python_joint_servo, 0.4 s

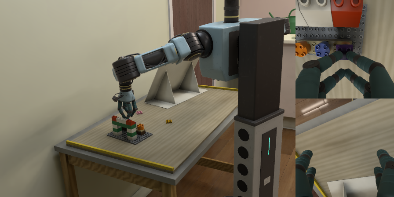R joints 71 84 -84 131 80 -82 -42, 350 -302 932, 0 0 -100, 0 100 0, 112, tips 19 -66 131, 19 66 131, -19 66 131, -19 -66 131. L joints 53 72 -74 107 -106 75 49, 417 343 850, 0 0 -100, 97 24 0, 5, tips 19 10 131, 19 -11 132, -19 -5 130, -19 5 130. Torso joints 728. Base. Camera -912 1168 1465, 77 -55 -32, -60 -80 -7
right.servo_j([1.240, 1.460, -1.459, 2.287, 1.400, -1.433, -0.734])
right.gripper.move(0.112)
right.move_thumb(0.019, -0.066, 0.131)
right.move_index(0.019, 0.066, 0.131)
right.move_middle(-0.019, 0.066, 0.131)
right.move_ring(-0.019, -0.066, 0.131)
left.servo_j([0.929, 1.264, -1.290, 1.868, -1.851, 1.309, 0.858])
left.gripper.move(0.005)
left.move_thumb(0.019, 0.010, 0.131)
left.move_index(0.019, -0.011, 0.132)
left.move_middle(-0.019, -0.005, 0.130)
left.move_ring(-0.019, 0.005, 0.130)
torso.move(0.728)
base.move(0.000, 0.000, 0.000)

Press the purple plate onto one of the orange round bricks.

right.servo_j([1.241, 1.458, -1.459, 2.285, 1.400, -1.435, -0.733])
left.servo_j([0.926, 1.265, -1.291, 1.867, -1.851, 1.303, 0.855])
left.gripper.move(0.000)
left.move_thumb(0.019, -0.005, 0.124)
left.move_index(0.019, 0.012, 0.120)
left.move_middle(-0.019, 0.012, 0.120)
left.move_ring(-0.019, -0.012, 0.120)
